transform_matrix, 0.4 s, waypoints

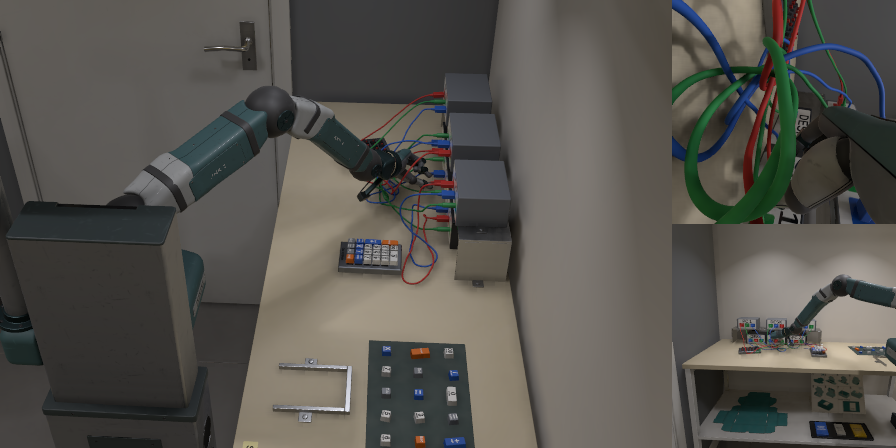R 630 -551 41, 10 -79 -61, 99 2 14, 12, tips 15 28 124, 15 66 125, 7 44 74. Base. Camera -1086 -427 1184, 80 5 -60, 6 -100 0
matrix: 0.097 0.990 0.098 0.630 0.617 0.017 -0.787 -0.551 -0.781 0.137 -0.610 0.041; gripper: 0.012; thumb: 0.015 0.028 0.124; index: 0.015 0.066 0.125; middle: 0.007 0.044 0.074
base: 0.000 0.000 0.000

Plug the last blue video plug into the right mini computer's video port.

matrix: 0.043 0.985 0.165 0.588 0.622 0.102 -0.776 -0.433 -0.782 0.136 -0.609 0.125; thumb: 0.015 0.027 0.124
